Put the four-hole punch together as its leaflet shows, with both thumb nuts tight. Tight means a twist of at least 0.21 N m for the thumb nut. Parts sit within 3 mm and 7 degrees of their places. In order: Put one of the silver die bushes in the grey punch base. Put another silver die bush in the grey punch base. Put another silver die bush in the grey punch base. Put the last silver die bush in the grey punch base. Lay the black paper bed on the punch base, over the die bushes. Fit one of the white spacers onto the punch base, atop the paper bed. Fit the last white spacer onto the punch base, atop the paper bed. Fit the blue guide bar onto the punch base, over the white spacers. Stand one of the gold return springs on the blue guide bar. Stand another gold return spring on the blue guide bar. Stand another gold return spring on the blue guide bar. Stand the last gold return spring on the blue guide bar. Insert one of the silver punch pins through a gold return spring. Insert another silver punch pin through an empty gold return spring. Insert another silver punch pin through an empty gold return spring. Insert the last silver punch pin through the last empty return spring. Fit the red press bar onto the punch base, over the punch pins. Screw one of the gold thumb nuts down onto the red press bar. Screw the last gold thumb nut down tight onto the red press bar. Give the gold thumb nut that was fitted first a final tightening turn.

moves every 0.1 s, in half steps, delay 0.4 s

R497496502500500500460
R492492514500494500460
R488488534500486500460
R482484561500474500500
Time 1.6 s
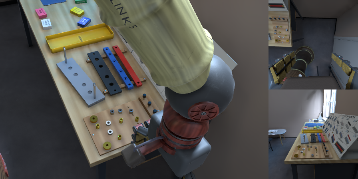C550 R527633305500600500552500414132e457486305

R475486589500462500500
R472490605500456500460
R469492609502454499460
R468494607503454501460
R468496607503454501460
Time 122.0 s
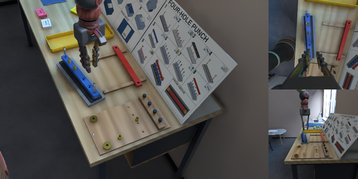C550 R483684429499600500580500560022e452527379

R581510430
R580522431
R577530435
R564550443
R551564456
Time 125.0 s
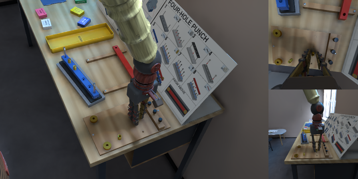C550 R523711397500600499580501560015e480551364

hold
hold
hold
hold
R498476497
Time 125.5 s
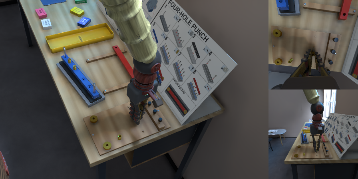C550 R523711397500600499580501560009e480551364

R496454498
R489426505
R477414512
R460412527
R443424538
R429444549
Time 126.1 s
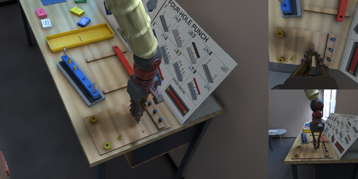C550 R522701398500600500580500560009e478544364

R421462554
R416478558501500502500
R416486558
R414496559
R413500557
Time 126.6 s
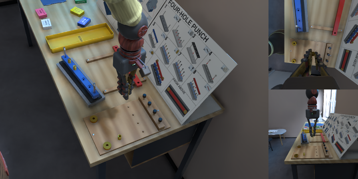C550 R507686408500600499580500560009e465529368

R414506559
R417512557
R426526551
R437538542
R461544524
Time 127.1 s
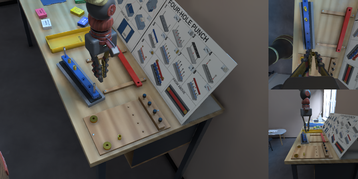C550 R484686425500600499580500560009e451527378

R484538508
R497522499
hold
hold
hold
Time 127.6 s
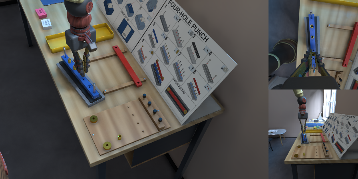C550 R471696434500600499580501560009e445535387

hold
hold
hold
hold
R500498496
